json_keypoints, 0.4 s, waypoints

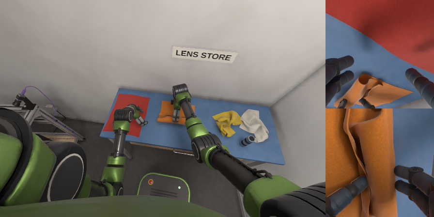R 533 -4 873, -52 -1 -85, -85 -1 52, 35, tips 0 -24 144, 12 28 146, -12 28 146. L 494 209 896, 21 -38 -90, 88 48 0, 72, tips 0 45 146, 12 -44 147, -12 -44 146. Base. Camera 100 12 1710, 51 9 -86, 17 -99 0
{"right": {"points": [595.7, -2.9, 974.9, 556.1, -3.4, 858.4, 509.5, -3.9, 887.1], "thumb": [0.0, -24.1, 144.1], "index": [11.5, 27.7, 146.2], "middle": [-11.5, 27.9, 146.2]}, "left": {"points": [469.0, 255.1, 1004.0, 534.0, 231.2, 895.8, 453.7, 187.2, 896.1], "thumb": [0.0, 45.0, 145.5], "index": [11.5, -43.7, 146.6], "middle": [-11.5, -43.6, 146.4]}, "base": [0.0, 0.0, 0.000]}

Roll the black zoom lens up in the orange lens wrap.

{"right": {"points": [623.5, -2.6, 958.8, 550.0, -3.8, 862.4, 526.0, -4.0, 886.8], "thumb": [0.0, -16.4, 142.1], "index": [11.5, 18.7, 144.2], "middle": [-11.5, 18.8, 144.3]}, "left": {"points": [469.0, 255.0, 1004.1, 534.0, 231.1, 895.9, 453.5, 187.0, 896.1], "thumb": [0.0, 45.6, 145.5], "index": [11.5, -44.1, 146.6], "middle": [-11.5, -44.0, 146.4]}, "base": [0.5, 0.6, 0.000]}
